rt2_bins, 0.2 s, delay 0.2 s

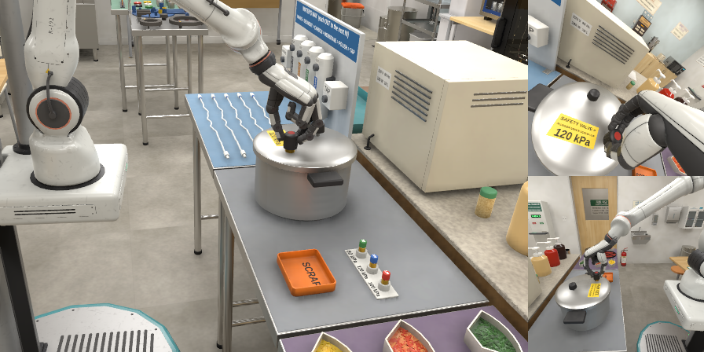R 607 10 221, 0 1 -100, 99 -11 0, 25, tips 22 43 176, 34 87 177, 9 92 177, -15 61 79, -31 60 72. Base. Camera 333 -1186 735, 15 87 -46, 99 -15 5

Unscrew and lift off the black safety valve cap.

0 128 127 128 128 128 151 236 128 128 128 128 128 128 128 128 128 128 128 128 128 128 128 128 128 128
